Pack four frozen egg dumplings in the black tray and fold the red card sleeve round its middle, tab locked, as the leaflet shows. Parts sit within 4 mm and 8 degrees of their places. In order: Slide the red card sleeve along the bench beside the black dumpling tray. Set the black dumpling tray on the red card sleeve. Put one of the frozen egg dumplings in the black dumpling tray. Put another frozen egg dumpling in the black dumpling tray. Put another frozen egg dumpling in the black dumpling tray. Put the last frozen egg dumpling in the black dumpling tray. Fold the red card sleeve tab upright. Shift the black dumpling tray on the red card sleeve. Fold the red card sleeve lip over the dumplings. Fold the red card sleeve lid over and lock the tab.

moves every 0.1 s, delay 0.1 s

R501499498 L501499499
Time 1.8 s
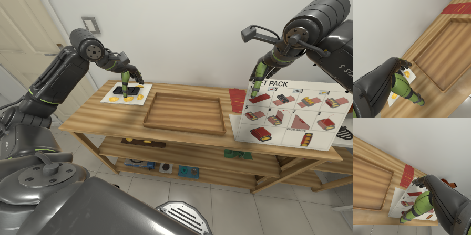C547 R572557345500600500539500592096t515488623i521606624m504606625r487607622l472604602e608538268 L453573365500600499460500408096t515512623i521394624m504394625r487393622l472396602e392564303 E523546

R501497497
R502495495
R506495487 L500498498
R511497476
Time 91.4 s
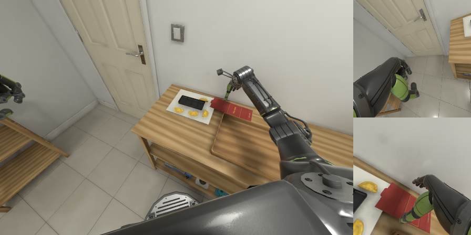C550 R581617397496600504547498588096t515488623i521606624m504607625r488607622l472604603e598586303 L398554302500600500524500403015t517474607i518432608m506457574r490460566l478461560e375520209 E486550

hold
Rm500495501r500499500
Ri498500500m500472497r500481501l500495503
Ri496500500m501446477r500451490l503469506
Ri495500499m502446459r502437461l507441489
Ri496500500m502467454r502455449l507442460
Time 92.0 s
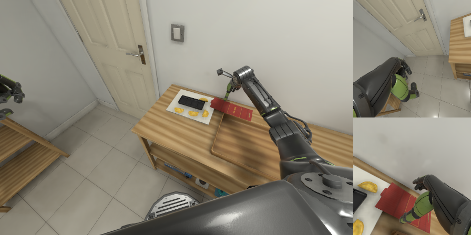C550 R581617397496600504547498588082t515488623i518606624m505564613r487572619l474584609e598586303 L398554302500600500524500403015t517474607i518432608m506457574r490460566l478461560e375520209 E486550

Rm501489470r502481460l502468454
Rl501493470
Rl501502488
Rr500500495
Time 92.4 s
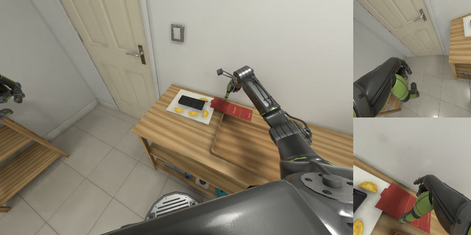C550 R581617397496600504547498588072t515488623i515606624m506544575r490539571l478538564e598586303 L398554302500600500524500403015t517474607i518432608m506457574r490460566l478461560e375520209 E486550

Rr500501495
Rl500500499
Rt500506502i500494502
Rt500516501i500482499
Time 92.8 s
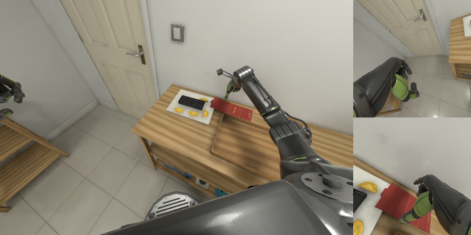C550 R581617397496600504547498588072t515488623i515606624m506544574r490540566l479539560e598586303 L398554302500600500524500403015t517474607i518432608m506457574r490460566l478461560e375520209 E486550

R499499499t500517498i500484499
R497499501t500513496i500488495
R495498503500500501500t500509490i501488483
R493498505500500502500t501510485
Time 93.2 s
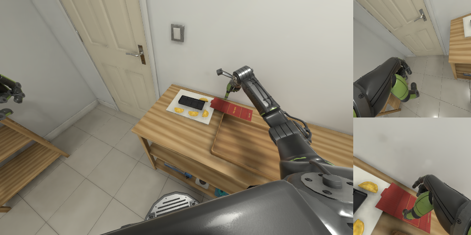C550 R581617398495600504547498588044t515506621i515586622m506544574r490540566l479539560e597586304 L398554302500600500524500403015t517474607i518432608m506457574r490460566l478461560e375520209 E486550

R492499505501500502500t500505491i500497493
R491499506501500502500t500505492i500500497
R491499506500500502500t499501499i500499499l500500499
R491499506500500502500t500501498i500499497
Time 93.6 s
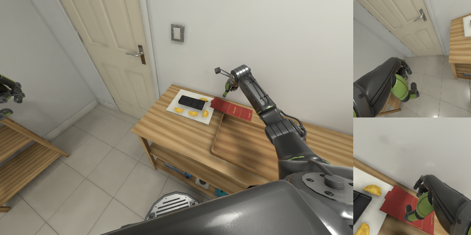C550 R577617401492600505547500588032t516515609i516579609m506544574r490540566l479539560e594586306 L398554302500600500524500403015t517474607i518432608m506457574r490460566l478461560e375520209 E486550

R491499506501500502500t500501500i500499500
R491501506501500502500t500501499i500500499
R491505506501500502500t500501499
R491512506500500502500
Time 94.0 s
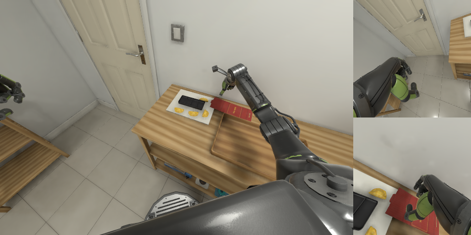C550 R573618404489599505547501588030t516516608i516577607m506544574r490540566l478539559e590587308 L398554302500600500524500403015t517474607i518432608m506457574r490460566l478461560e375520208 E486550

R491518506500500502500
R492522506501500502500i500500501l500500501
R491524506501500502500
R491524506501500502500
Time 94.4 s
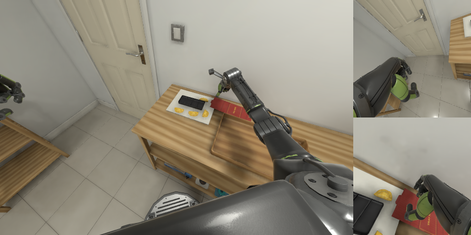C550 R569627407486599505546502589030t516516607i516577607m506544574r490540566l478539560e585589309 L398554302500600500524500403015t517474607i518432608m506457574r490460566l478461560e375520208 E486550

R492523505501500502500
R495523504l501500500
R497521502500500501500
R498515500
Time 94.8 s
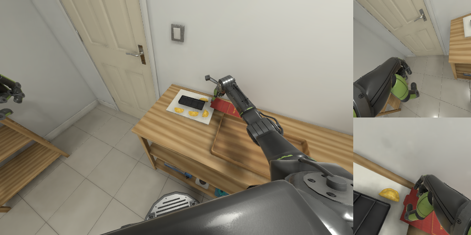C550 R566637409484599506546502589029t516516607i516577608m506544574r490540566l479539560e581592310 L398554302500600500524500403015t517474607i518432608m506457574r490460566l478461560e375520208 E486550

R500508499
R501502500
R500500499
R500499499
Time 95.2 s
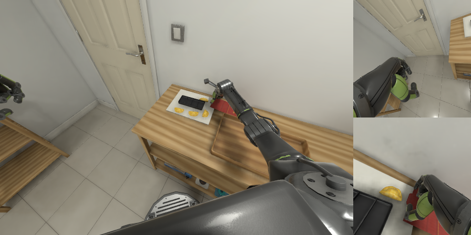C550 R565641409483598506546503589029t516516607i516577608m506544574r490540566l479539560e580592310 L398554302500600500524500403015t517474607i518432608m506457574r490460566l478461560e375520208 E486550

hold
hold
R500500499
R500503498
R501505498
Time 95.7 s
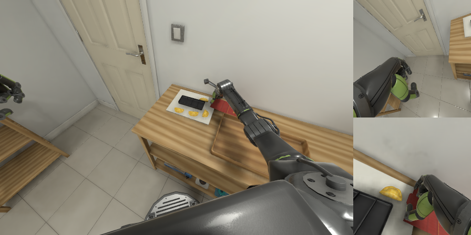C550 R565641409483598506546503589029t516516607i516577608m506544574r490540566l479539560e580593309 L398554302500600500524500403015t517474607i518432608m506457574r490460566l478461560e375520208 E486550

R501504499
R500504499
R500504499
R501505499
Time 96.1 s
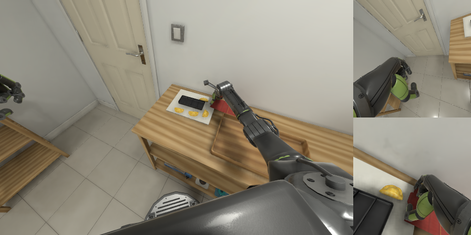C550 R565644409483598506546503589029t516516607i516577608m506544574r490540566l479539560e579593309 L398554302500600500524500403015t517474607i518432608m506457574r490460566l478461560e375520208 E486550

R501504499
R500504499
R500504499
R501505499
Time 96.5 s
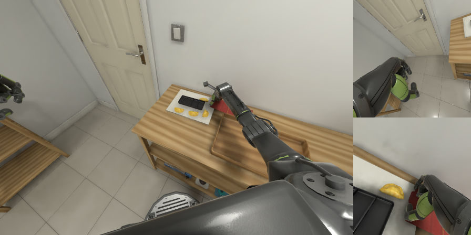C550 R565646409483598506546503589029t516516607i516577608m506544574r490540566l479539560e579594309 L398554302500600500524500403015t517474607i518432608m506457574r490460566l478461560e375520208 E486550

R500499499
hold
R501499500
hold
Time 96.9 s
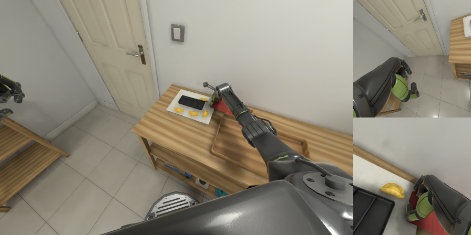C550 R565646409483598506546503589029t516516607i516577608m506544574r490540566l479539560e578594309 L398554302500600500524500403015t517474607i518432608m506457574r490460566l478461560e375520209 E486550

Ri500501500
hold
hold
R501499498
R501500498501501500500t500501500i500499500
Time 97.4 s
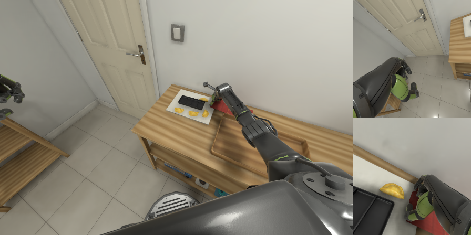C550 R565646409483598506546503589030t516516607i516578608m506544574r490540566l479539560e579594309 L398554302500600500524500403015t517474607i518432608m506457574r490460566l478461560e375520208 E486550

R501501498t501506499i501489500
R501501499500500500500
Ri501495500
Rt500501500i500499500
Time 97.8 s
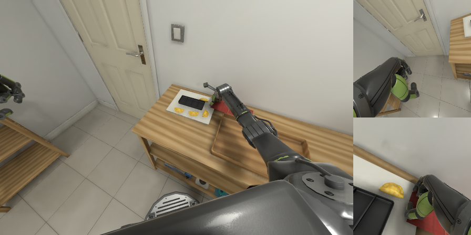C550 R565646409484598506547502588021t516520606i517569608m506544574r490540566l479539560e579594309 L398554302500600500524500403015t517474607i518432608m506457574r490460566l478461560e375520209 E486550

Ri500498499m500500499l500500499
Rt500502500i501496499m500500497r500500497l500500498
Rl500500497
Rt500503499i501495499m500500497r500500497
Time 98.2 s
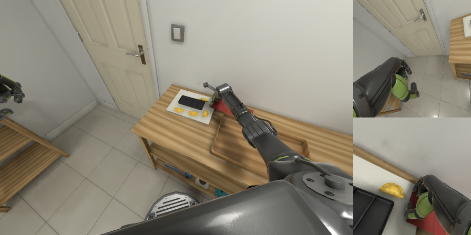C550 R565646409484598506547502588021t517521607i517570608m506544572r490540564l479539558e579594309 L398554302500600500524500403015t517474607i518432608m506457574r490460566l478461560e375520209 E486550

R501501499i500494499m500500497r500500497l501500497
hold
Rm500500497r500501498
Rm500500497r500501498l500501499
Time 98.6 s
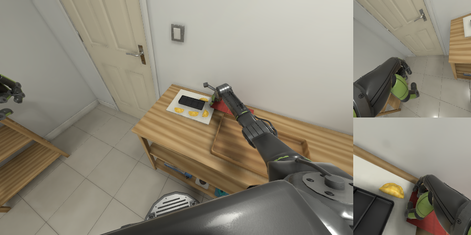C550 R565646409484598506547502588021t517521607i517569608m506544569r490540561l479539555e579594309 L398554302500600500524500403015t517474607i518432608m506457574r490460566l478461560e375520209 E486550

hold
R501500499
R501498499
R501492499500500502500
R501486498502500505500
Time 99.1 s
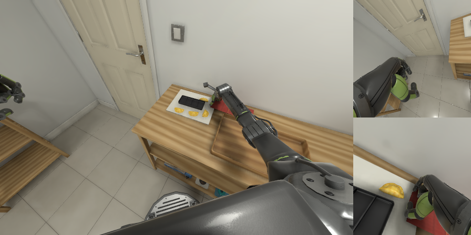C550 R565646409483598506547502588020t517521607i517569608m506544567r490541560l479540554e579594309 L398554302500600500524500403015t517474607i518432608m506457574r490460566l478461560e375520209 E486550

R500481498504500506500
R498478498504500507500
R497476499504499509500
R495476500504499509500
